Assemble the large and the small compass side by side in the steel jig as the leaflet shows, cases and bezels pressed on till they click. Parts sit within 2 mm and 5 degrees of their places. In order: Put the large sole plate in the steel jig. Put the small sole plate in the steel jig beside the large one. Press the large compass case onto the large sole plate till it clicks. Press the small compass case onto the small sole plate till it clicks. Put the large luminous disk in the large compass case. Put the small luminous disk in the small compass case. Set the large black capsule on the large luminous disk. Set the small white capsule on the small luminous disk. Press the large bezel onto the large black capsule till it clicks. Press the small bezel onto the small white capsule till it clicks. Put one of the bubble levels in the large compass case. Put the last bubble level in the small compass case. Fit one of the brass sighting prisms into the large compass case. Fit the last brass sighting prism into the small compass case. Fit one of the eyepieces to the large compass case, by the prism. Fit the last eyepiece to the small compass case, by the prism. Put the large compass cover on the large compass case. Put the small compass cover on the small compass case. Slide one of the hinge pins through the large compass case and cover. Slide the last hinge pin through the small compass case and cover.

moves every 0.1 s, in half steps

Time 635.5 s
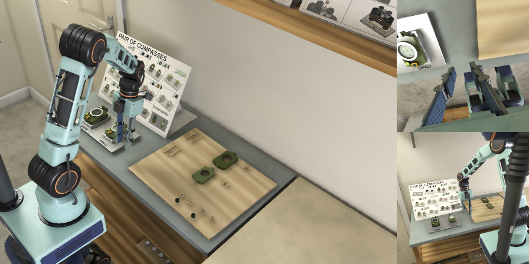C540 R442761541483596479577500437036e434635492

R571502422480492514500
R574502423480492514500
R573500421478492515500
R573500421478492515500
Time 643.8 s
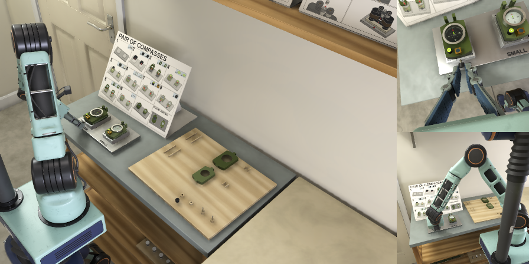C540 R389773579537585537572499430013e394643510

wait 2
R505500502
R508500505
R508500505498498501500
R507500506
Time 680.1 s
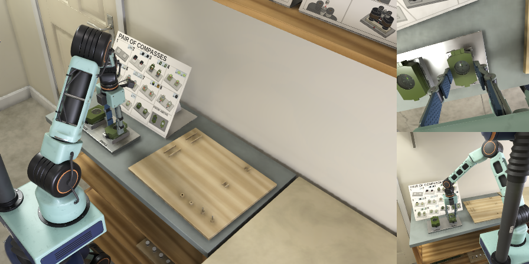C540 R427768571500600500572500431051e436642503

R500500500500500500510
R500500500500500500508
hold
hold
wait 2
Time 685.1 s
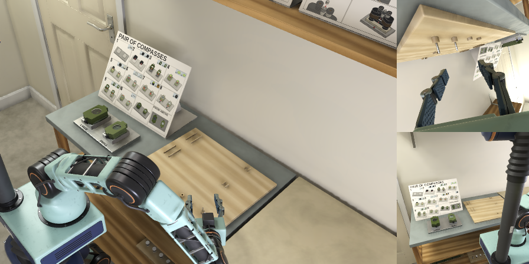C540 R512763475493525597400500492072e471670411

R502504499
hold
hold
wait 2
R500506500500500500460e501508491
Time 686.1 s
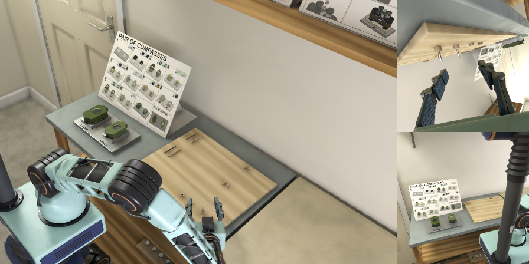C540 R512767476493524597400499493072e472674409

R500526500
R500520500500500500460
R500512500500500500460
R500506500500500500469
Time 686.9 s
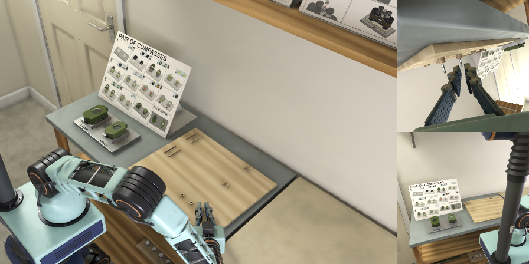C540 R512772476493524597400499493007e474678408

hold
hold
hold
hold
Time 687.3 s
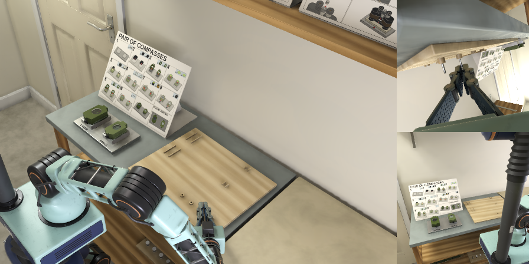C540 R512772476493524597400499493003e474678408

R500486500
R498470501
R494448507497500499500
R489434515496498500500
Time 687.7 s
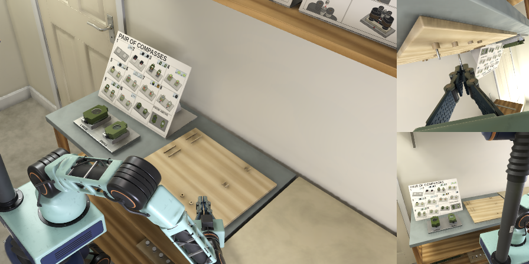C540 R511763477493525597400500493003e471672410

R467452542487492499500
R446482572478488500500
R436496584474486499500
R434498585473486497500
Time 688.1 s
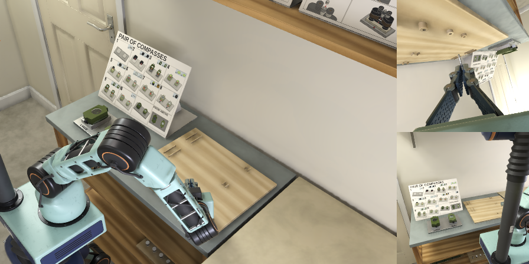C540 R499759492486541590401499485003e466656422

R435500582473486495500e466438568
R435500582473486495500
R436498584473486495500
R436500584474488495500
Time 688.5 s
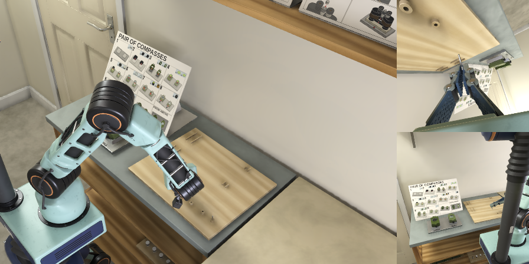C540 R484759510479559578403499475003e458642438

R435500582474488495500
R435498582474488493500
R436498584475486490500
R435498582476486492500
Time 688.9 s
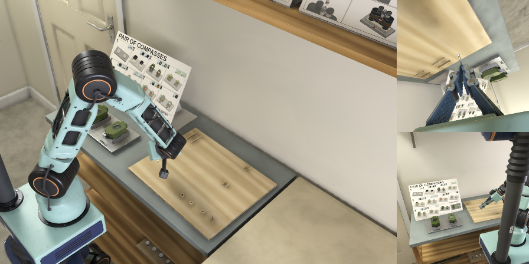C540 R469759528476575562406499465003e447634455

R435498582476488492500
R438498584475488490500
R436498584477488490500
R436498584477488490500
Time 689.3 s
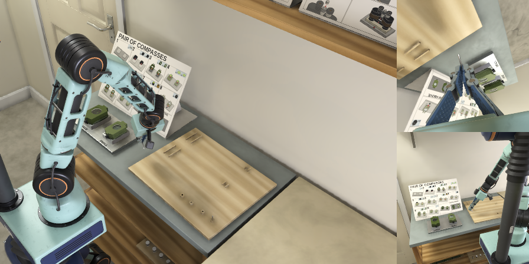C540 R454759546477587544410498457003e438631468

R438498584476488488500
R438498584478488487500
R435498582478490487500
R433496583478488487500
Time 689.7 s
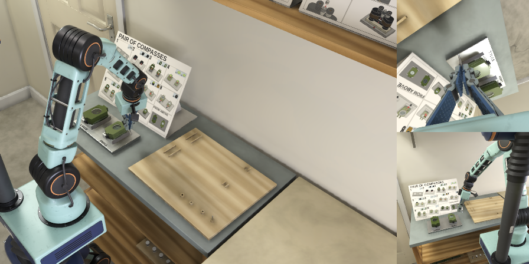C540 R440758565483595526414499448003e433632482

R436498584478488487500
R436498584477488485500
R436498584479488484500
R434498585479488484500
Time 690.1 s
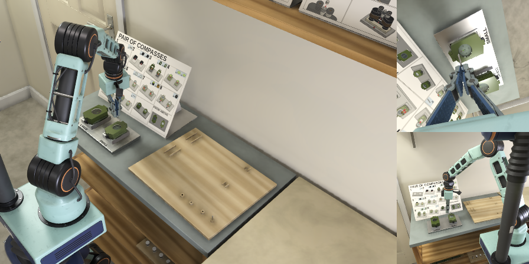C540 R426758583493599507420498440002e427638501

R435498582479488484500
R436498584480488482500e463564593
R436498584482486481500
R438498584483486483500
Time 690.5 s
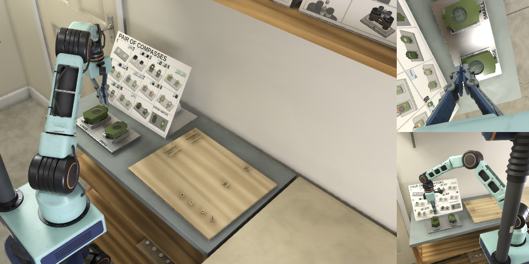C540 R411758601507599491426499432002e418653523

R442504578484488485500
R451510568486490486500
R466524545492494490500
R483538522498496494500
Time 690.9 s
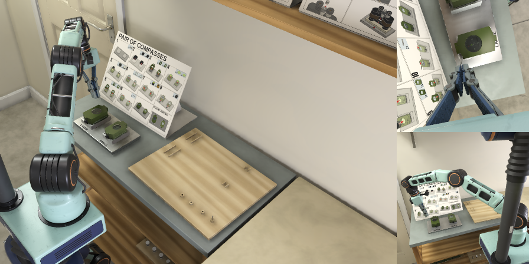C540 R401761613517597482430499428003e406676539

R497540508
R501534504
R501524502
R500514500
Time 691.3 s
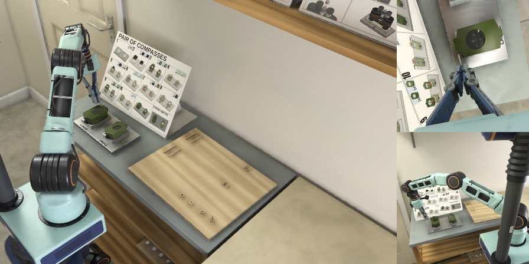C540 R401768614517597483431500428003e405680541

hold
R500502500
hold
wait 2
R503500497
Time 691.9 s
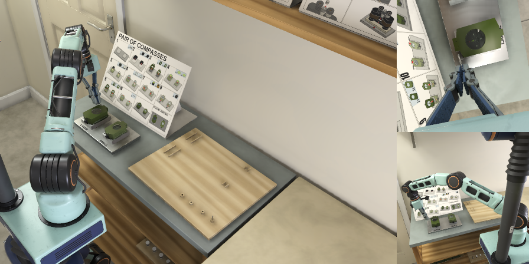C540 R401769613517597483431500428003e405680541

R505502492
R505500492
R504500494
R505500496
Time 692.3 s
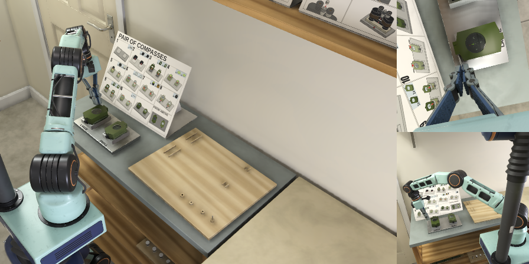C540 R402769612517597483431500428003e406678540

hold
R504500499
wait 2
R498500501
R495500504
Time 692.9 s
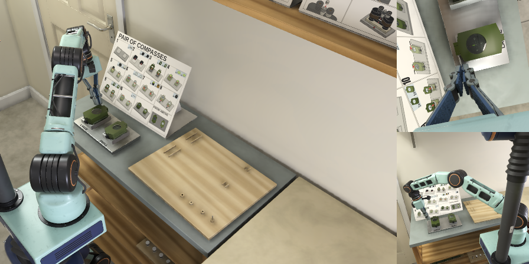C540 R403769612517597483431500428003e406677540

R492500507
R493502505
R498504501
R502502499
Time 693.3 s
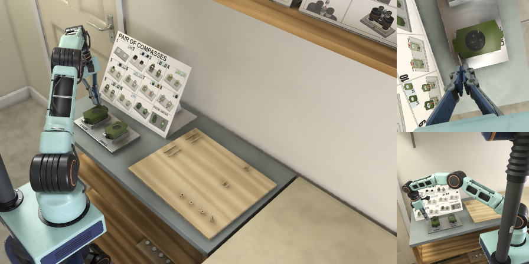C540 R402769613517597483431500428003e405679541

R503500497
R505500496
R505500496
R503500497
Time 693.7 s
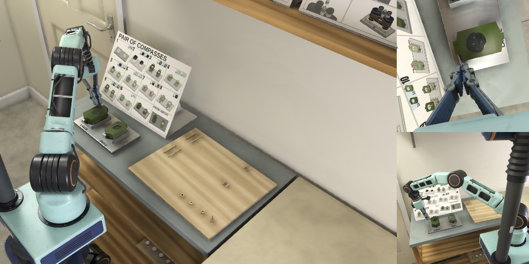C540 R402769612517597483431500428003e406677540

R503500497
hold
hold
R500500500
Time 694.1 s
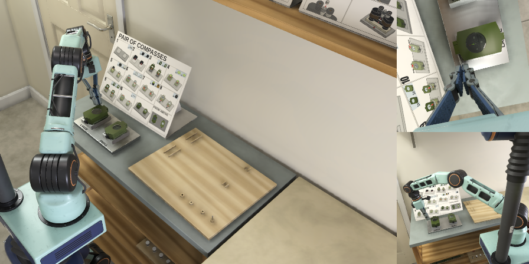C540 R402769612517597483431500428003e406677540

R499500503
R495500504
R495500504
R496498501
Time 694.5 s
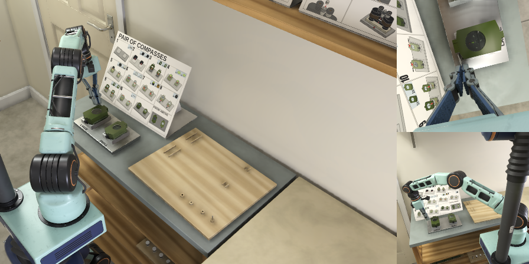C540 R402769613517597483431500428003e405679541

R502496499
R503496497
R505498496
R503500497
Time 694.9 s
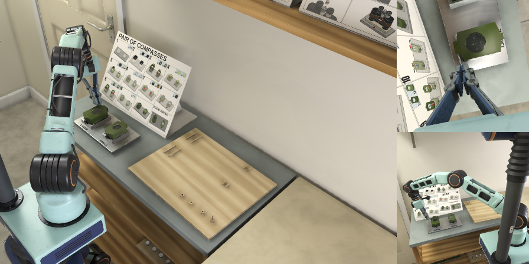C540 R402768612517597483431500428003e405677540

R503500497
hold
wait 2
R501500497
R503500497
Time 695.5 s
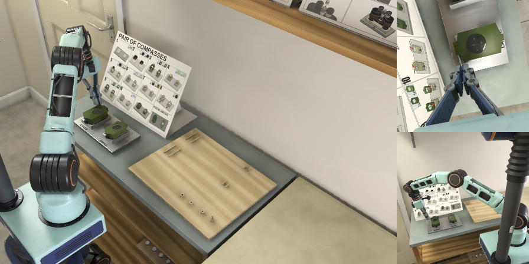C540 R403768612517597483431500428003e406677540

R503500497
R503500497
hold
hold
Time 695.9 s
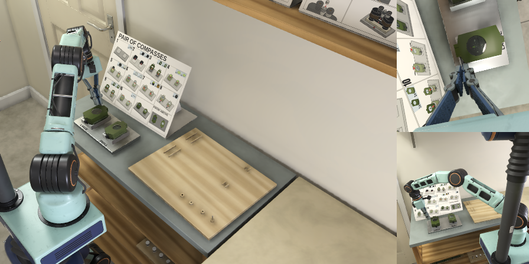C540 R403768611517597483431500428003e406676539

hold
R500500500500500500510
R500500500500500500503
R496500501500500500540
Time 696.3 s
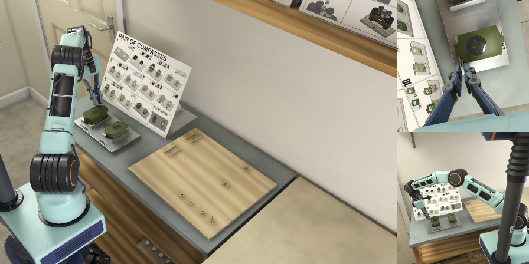C540 R403768611517597483431500428008e406676539

R490500502500500500540
R486502497500500500540
R483504489501500502540
R482504486501500502540
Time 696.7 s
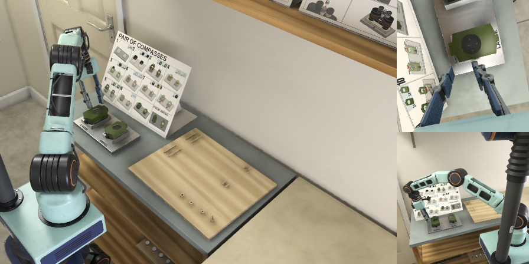C540 R400769610516597483431499428052e405675539

R482504486503500501540
R482504486503500501537
R481504484
R482504486501500502500
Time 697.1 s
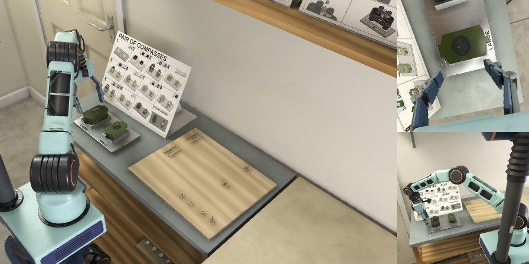C540 R396770606516598485431500428096e404671537

R482504487
R487504488503500501500
R491502493e507490495
R497500497
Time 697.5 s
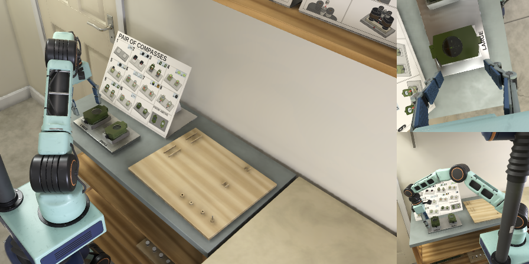C540 R393770604515598486431500428096e404668535

hold
hold
hold
R500506496
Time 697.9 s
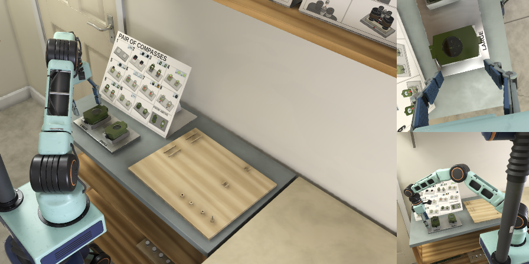C540 R394771604515598486431500428096e404668535

R501510491500502500500
R503504490
R504496494
R503492497
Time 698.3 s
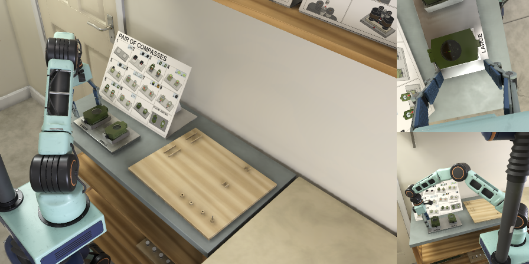C540 R394771602515598486430500429096e405667534

R503492497
R503492497
R503494497
R502498499
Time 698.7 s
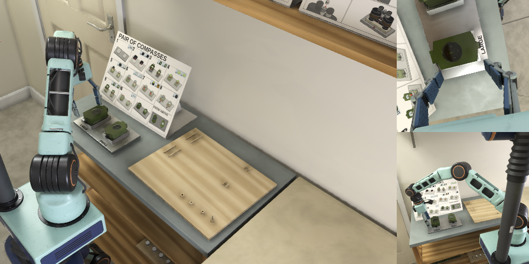C540 R395770602515598486430500429096e405666533

R500502504
R497502508
R497502508
hold
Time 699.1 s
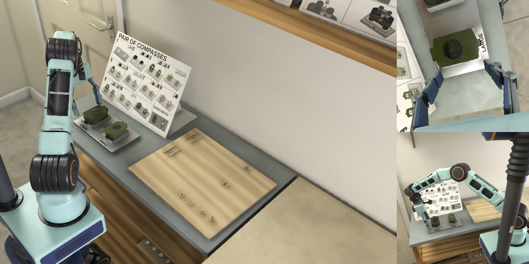C540 R394770603515598486430500429096e405667534

hold
hold
R500500496
R503502490
R503500492
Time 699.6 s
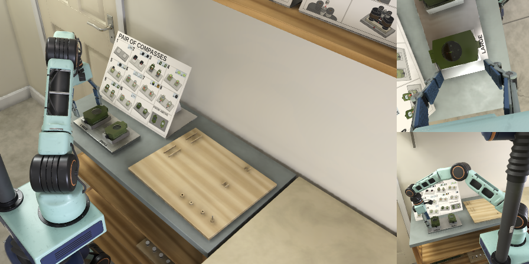C540 R395770602515598486430500429096e405666534

R503498497
R503498497
R503498497
R505498496
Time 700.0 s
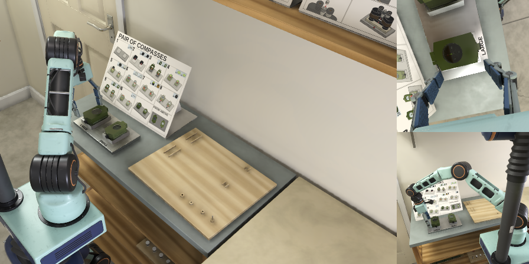C540 R395770601515598486430500429096e405665533

R505500496
R504500499
R501498504
R500498504
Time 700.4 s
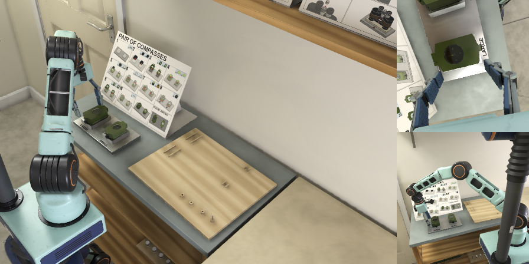C540 R396770601515598486430500429096e406665533

R499500503
hold
hold
R499500498
R500500494
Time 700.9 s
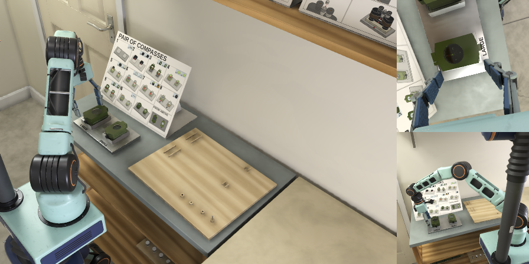C540 R396770601515598486430500429096e406665533

R502500493
R506500493
R508500493
R508500493
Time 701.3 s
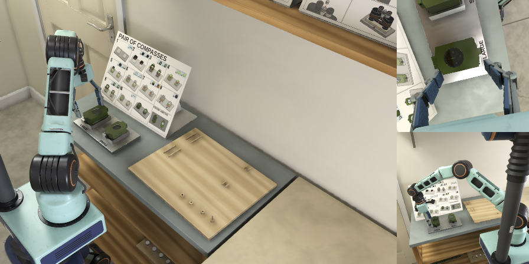C540 R397770600515598486430500429096e406664532

R504500494
R504500494
hold
hold
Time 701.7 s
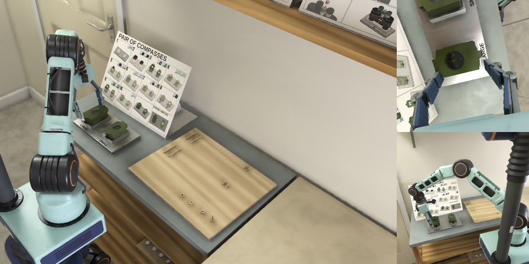C540 R398770599515598486430500429096e407663531

hold
hold
R497488503
R495474504500500500476
R501458497501494504500
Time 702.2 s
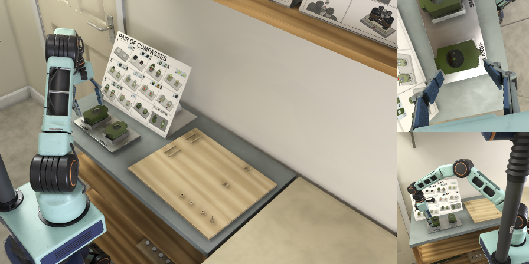C540 R397766599515598486430500428091e407662531

R510452488505484507500
R529470470508476510500
R544492453509470514500
R550502447510468515500
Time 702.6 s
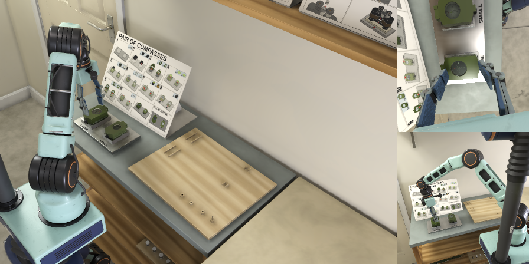C540 R404761592508600495446500416072e413651521

R550502447510468515500
R547500448508468516500
R549500447506468517500e557472446
R550502447504468518500e558480450
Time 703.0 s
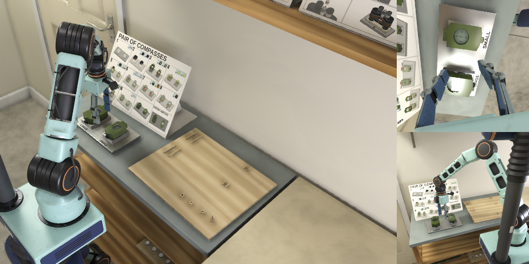C540 R415761580496600502468501405072e425641508

R550502445503466518500e553486454
R548502446503466518500e552492457
R549502447502468516500e553496461
R550502445500466517500e553502465
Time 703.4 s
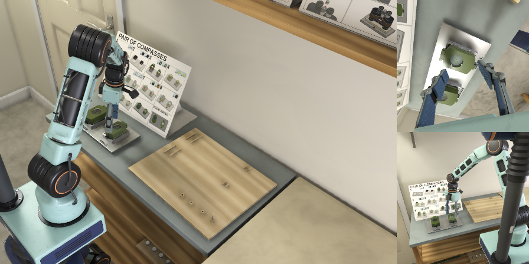C540 R426761568482598502493501400072e436639497

R548502446499466520500
R548502446497466520500
R549502447496466519500
R550502445496468519500
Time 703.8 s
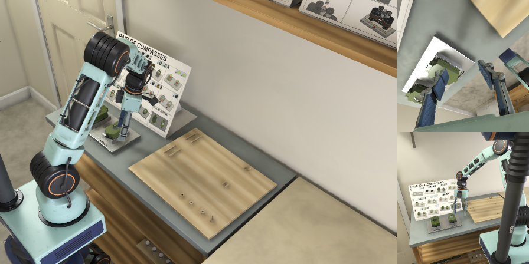C540 R437761557468595494519500402072e448641491

R550502445494468517500
R550502447494466517500
R548502446494466517500
R549502443491468516500e547530493
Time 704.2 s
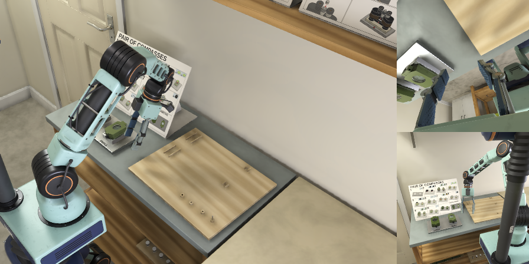C540 R449761545459589481543501410072e458646489

R550500445489466515500e544534498
R550502447489466515500
R548502446489468515500
R548500446488468513500
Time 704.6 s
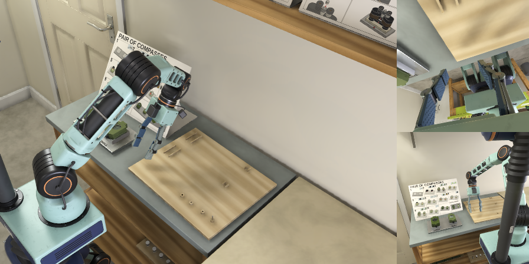C540 R460762533456582464564501423072e467653489

R550500445485466512500
R550502445485466512500
R550502445485466512500
R550500445485466510500
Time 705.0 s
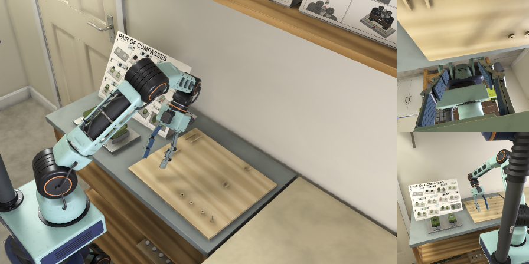C540 R471762521460573445582501442072e472660491

R550500447484466508500e519528510
R550500445482466509500
R550500445481466507500
R550500447482466504500
